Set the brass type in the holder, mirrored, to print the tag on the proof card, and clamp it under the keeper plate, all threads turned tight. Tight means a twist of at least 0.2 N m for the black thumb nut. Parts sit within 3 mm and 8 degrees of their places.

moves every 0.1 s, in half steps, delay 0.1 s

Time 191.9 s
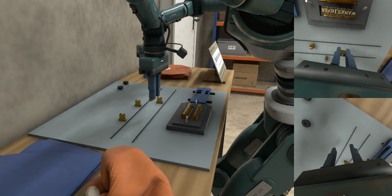C520 R502569508500600500597500523042e555500559 L505568443500600499444499417016e493478378

R456500548500586500500 L525498510502608499500e499496513
R468500535500562500500 L524500508500610500500e497498516
R482498520501534502500 L525500510500610500500e496498518
L527500509500610500500e498500522
L527500509502610499500e498498518
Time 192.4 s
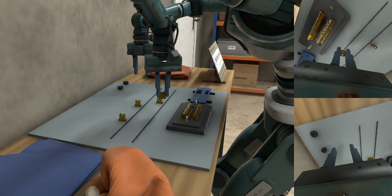C520 R494568518500600500594500465042e555501559 L512568446500600500400500500016e492478382

L525500510502610499500e499498522
L525500510500608500500e499494520
L525500510501608502500e499494522
L526498507500610500500
L524498508500610500500
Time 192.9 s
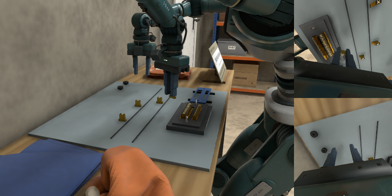C520 R494569518500600500594500466042e555501559 L519568448500600500445500583016e492477388

L525500510500610500500
L525502510502610499500e501496525
L527500509500610500500
L527500509500608500500
L525502510500608500500
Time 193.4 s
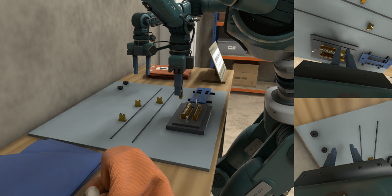C520 R494568518500600500594500466042e555500559 L525567451500600500539500592016e492476394

L524502508502610499500e503496526
L524502508502610499500e504492528
L525504510501610502500e504494533
L525506510501608502500e504500533
L524508508500604500500e505502530
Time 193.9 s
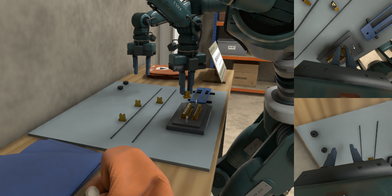C520 R494568518500600500594500466042e555500559 L532568453500600500598500519016e492475401

L522514507500582500500e501506527
L517522506500556500500e502512529
L510530505500528500500
L503534501500510500500
L500524500
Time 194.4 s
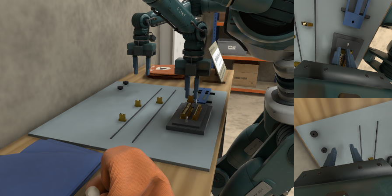C520 R494568518500600500594500466042e555501559 L536574455500600500594500466016e493478409

hold
hold
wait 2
L499500498
L498502494
L498504494500502500500
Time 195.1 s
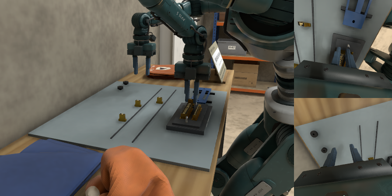C520 R494568518500600500594500466042e555501559 L536576455500600500594500466016e493480410

L499508496
L500510500
L500510500
L500510500
L500510500
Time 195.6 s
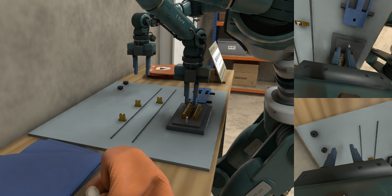C520 R494568518500600500594500466042e555501559 L536578454500600500594500465016e492481410

L500510500
L500500500
hold
hold
hold
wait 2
